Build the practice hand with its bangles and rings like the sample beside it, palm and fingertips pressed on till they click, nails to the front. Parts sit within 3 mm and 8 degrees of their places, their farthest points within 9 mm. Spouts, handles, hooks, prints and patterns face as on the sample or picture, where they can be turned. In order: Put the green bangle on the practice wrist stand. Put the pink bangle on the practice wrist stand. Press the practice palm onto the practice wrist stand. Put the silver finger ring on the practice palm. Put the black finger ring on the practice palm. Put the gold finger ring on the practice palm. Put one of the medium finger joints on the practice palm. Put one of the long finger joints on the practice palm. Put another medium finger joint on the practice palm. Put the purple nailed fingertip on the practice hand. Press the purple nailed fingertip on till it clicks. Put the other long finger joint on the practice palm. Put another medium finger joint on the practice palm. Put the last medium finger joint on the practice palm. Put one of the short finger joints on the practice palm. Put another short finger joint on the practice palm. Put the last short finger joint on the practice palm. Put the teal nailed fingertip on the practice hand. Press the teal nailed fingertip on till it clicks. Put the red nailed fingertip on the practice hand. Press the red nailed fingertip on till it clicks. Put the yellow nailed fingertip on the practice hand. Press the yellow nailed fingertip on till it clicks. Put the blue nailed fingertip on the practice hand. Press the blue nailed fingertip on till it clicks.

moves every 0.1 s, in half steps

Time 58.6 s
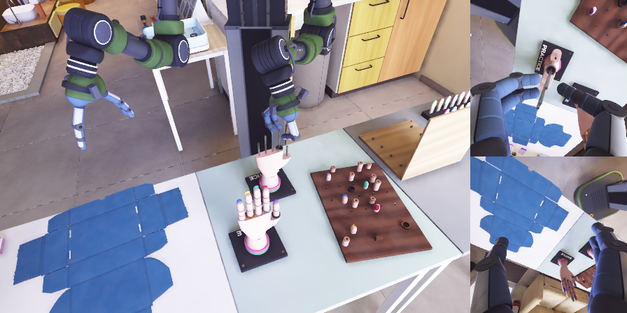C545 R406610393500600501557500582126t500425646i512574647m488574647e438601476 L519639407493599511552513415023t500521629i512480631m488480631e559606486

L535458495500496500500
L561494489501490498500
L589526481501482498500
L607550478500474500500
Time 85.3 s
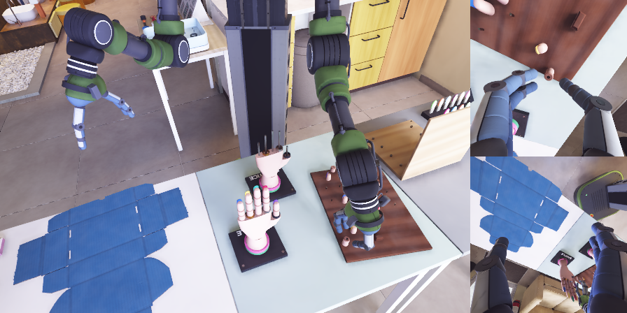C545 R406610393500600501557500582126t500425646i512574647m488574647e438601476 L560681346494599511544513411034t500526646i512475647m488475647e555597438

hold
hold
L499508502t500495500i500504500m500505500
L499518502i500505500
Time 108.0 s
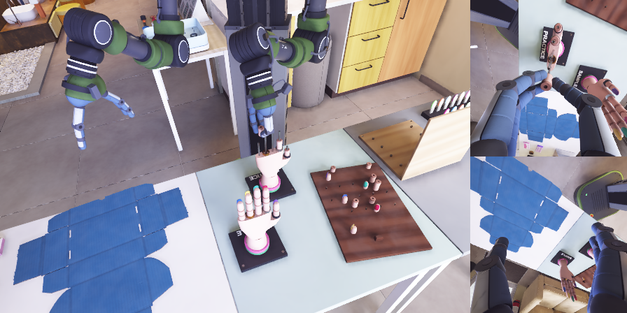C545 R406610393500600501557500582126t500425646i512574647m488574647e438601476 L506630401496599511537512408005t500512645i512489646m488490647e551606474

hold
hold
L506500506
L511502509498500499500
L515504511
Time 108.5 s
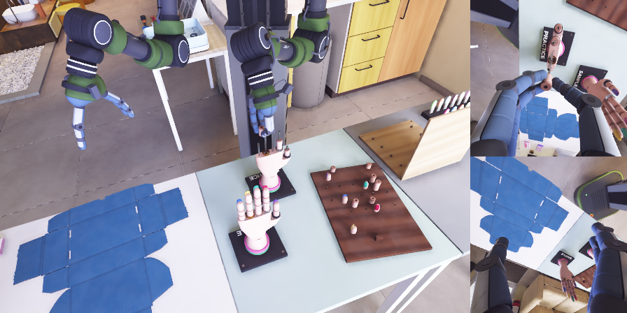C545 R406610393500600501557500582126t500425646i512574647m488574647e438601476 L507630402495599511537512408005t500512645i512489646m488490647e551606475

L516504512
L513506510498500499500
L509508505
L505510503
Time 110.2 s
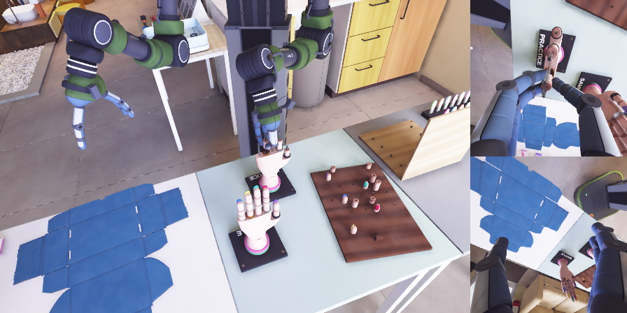C545 R406610393500600501557500582126t500425646i512574647m488574647e438601476 L509645403496599510537510408005t500512645i512489646m488490647e556606481

L502536501
L502520501
L502510501
hold
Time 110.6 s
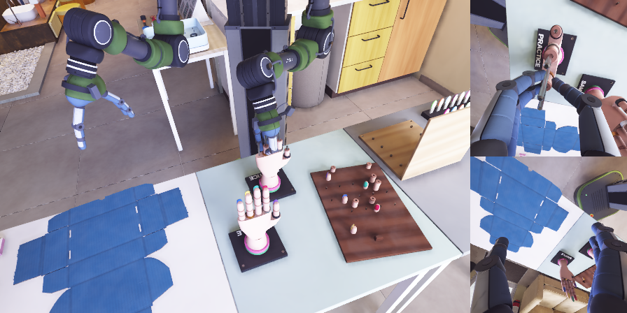C545 R406610393500600501557500582126t500425646i512574647m488574647e438601476 L509650403497599510537510408005t500511645i512489646m488490647e556606481

hold
hold
L502502501t500495498i500504498m500505498
L502506501t500499500i500501500m500501500
Lt500502500i500499500m500499500
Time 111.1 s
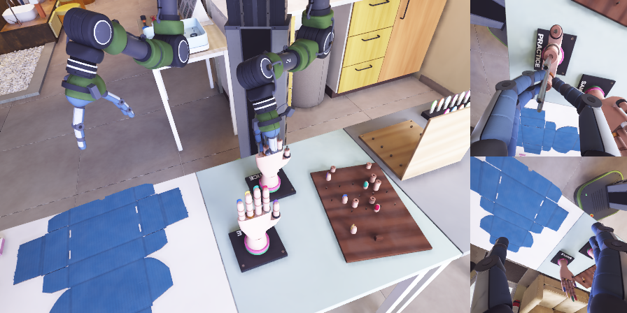C545 R406610393500600501557500582126t500425646i512574647m488574647e438601476 L509650403497600509537510408007t500512645i512488647m488489647e556606481

L502500501t500503500i500497500m500498500
L502484501t500504500i500496500m500496500
L502460501t500508500i500492500m500490500
L502430501t500511500i500489500m500485499
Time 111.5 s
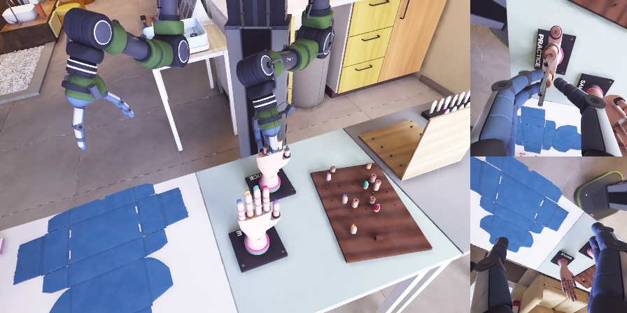C545 R406610393500600501557500582126t500425646i512574647m488574647e438601476 L509647402497600509537510408019t500519645i512482647m488482647e556606481

L503408502m500489500
L510402503m500495500
L523408504500498500500
L553434504502496501500t500501500
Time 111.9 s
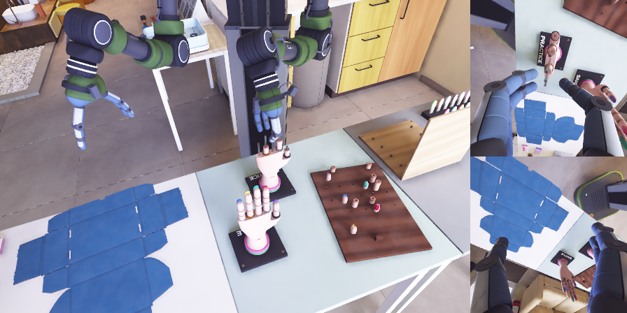C545 R406610393500600501557500582126t500425646i512574647m488574647e438601476 L511632403497600509538510408034t500526645i512475647m488475647e554606479

L581462507502494501500
L608498508503492499500
L623524510500490500500
L628550510500490500500
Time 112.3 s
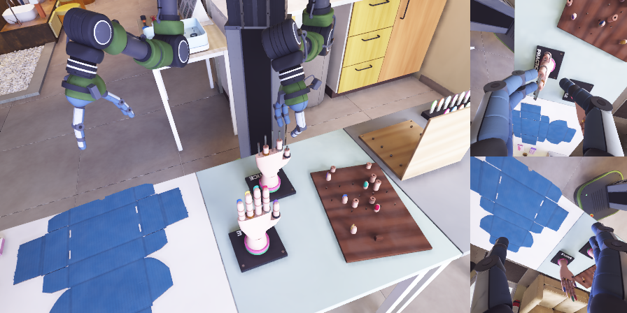C545 R406610393500600501557500582126t500425646i512574647m488574647e438601476 L528632403496599510542511410034t500526645i512475647m488475647e558606485

L623566510500490500500
L614582509500490500500
L605592509501488498500
L596602508500488500500
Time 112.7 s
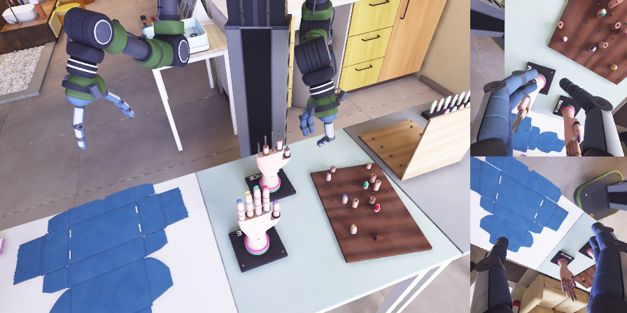C545 R406610393500600501557500582126t500425646i512574647m488574647e438601476 L546645405495599510547512413034t500526645i512475647m488475647e559605496

L587610508500488500500
L576618508500490500500
L562624508500490500500
L547624506498490499500
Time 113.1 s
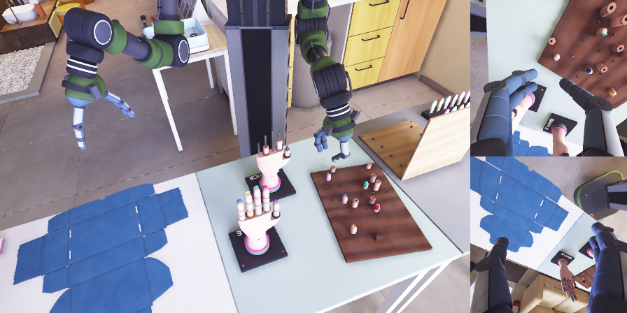C545 R406610393500600501557500582126t500425646i512574647m488574647e438601476 L558664405493599511552513416034t500526645i512475647m488475647e556604501

L535620504498490499500
L521600503
L512574502
L505544503
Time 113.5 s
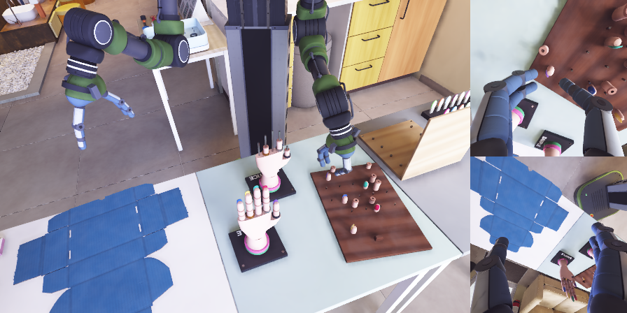C545 R406610393500600501557500582126t500425646i512574647m488574647e438601476 L562680406493599510555512418034t500526645i512475647m488475647e554604499

hold
hold
hold
hold
L499510502500496500500t500496500i500505500m500505500
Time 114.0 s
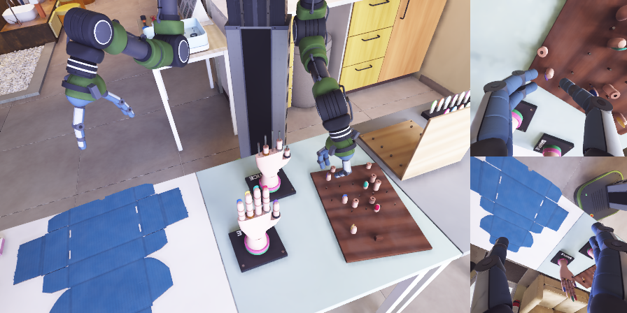C545 R406610393500600501557500582126t500425646i512574647m488574647e438601476 L562681406493599510555512418034t500526645i512475647m488475647e554604499

L499522502500492500500
L499538502500490500500t500496500i500505500m500505500
L499546502500490500500t500496500i500505500m500505500
L502542501500492500500t500496500i500505500m500505500
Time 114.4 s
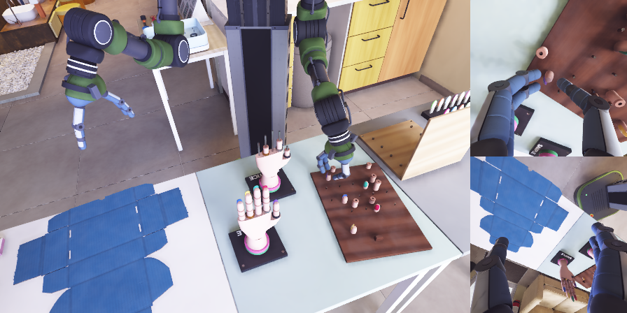C545 R406610393500600501557500582126t500425646i512574647m488574647e438601476 L562687406493599510559512420024t500521645i512480647m488480647e554605497

L502532501500494500500t500496500i500505500m500505500
L502518501t500496500i500505500m500505500
L501510503t500496500i500505500m500505500
Lt500496500i500505500m500505500
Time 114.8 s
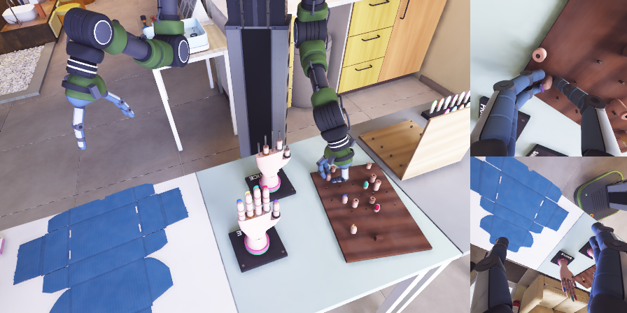C545 R406610393500600501557500582126t500425646i512574647m488574647e438601476 L562691406493599510561512422013t500516645i512486647m488486647e555605496

Lt500496500i500505500m500505500
Lt500496500i500505500m500505500
L499498502t500501500i500506500m500501500
L499484502t500497499i500503499m500503499
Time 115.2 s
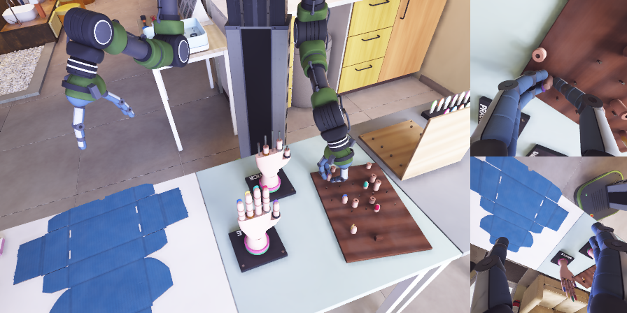C545 R406610393500600501557500582126t500425646i512574647m488574647e438601476 L562691406493599510561512422007t500514646i512491647m488489647e555605496

L496466503500502500500t500492497i500506497m500507497
L485442506500510500500t500487495i500507496m500509496
L472426509500520500500t500490496i500506497m500507497
L456416512500532500500t500490496i500507497m500508497
